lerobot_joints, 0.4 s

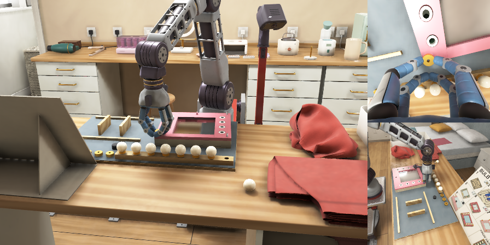R joints 20 13 106 0 62 -99, 769 -167 868, -1 0 -100, 20 98 0, 18, tips 19 -17 146, 18 17 146, -18 6 142, -18 -5 142. Torso joints 180. Base. Camera 1786 86 1314, -92 -15 -37, -15 99 -2
{"j1.pos": 20.3, "j2.pos": 12.7, "j3.pos": 105.9, "j4.pos": -0.1, "j5.pos": 61.7, "j6.pos": -99.0, "grip.pos": 14, "thumb_x.pos": 18.5, "thumb_y.pos": -17.2, "thumb_z.pos": 145.7, "index_x.pos": 18.4, "index_y.pos": 16.9, "index_z.pos": 146.2, "middle_x.pos": -18.4, "middle_y.pos": 6.3, "middle_z.pos": 142.2, "ring_x.pos": -18.4, "ring_y.pos": -5.3, "ring_z.pos": 142.4, "t1.pos": 179.6, "forward.pos": 0.0, "left.pos": 0.0, "turn_left.pos": 0.0}

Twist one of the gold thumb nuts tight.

{"j1.pos": 22.3, "j2.pos": 12.1, "j3.pos": 106.8, "j4.pos": -0.2, "j5.pos": 61.3, "j6.pos": -47.2, "grip.pos": 3, "thumb_x.pos": 18.5, "thumb_y.pos": -5.0, "thumb_z.pos": 140.8, "index_x.pos": 18.4, "index_y.pos": -3.9, "index_z.pos": 137.5, "middle_x.pos": -18.4, "middle_y.pos": -3.3, "middle_z.pos": 138.4, "ring_x.pos": -18.4, "ring_y.pos": 4.2, "ring_z.pos": 138.6, "t1.pos": 179.6, "forward.pos": 0.0, "left.pos": -0.2, "turn_left.pos": 0.0}
